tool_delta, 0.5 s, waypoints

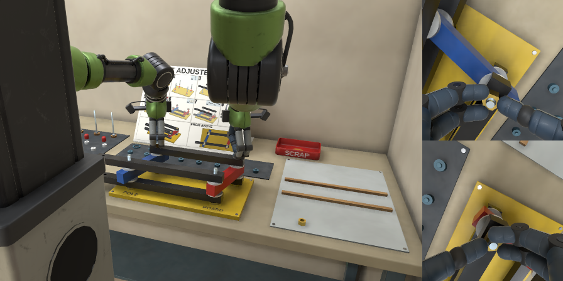R 81 400 876, 2 100 -7, 27 -7 -96, 4, tips 0 -13 127, 12 4 128, -12 12 132. L -150 402 946, 0 100 -8, -14 8 99, 8, tips 0 13 129, 12 -12 131, -12 -11 130. Base. Camera 496, 1 38 93, 100 -2 0

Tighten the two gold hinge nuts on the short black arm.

R499501500501500505514t500492502i500509503m500504498 L500498497499499505510t500506500i500495500m500494500 B500500500
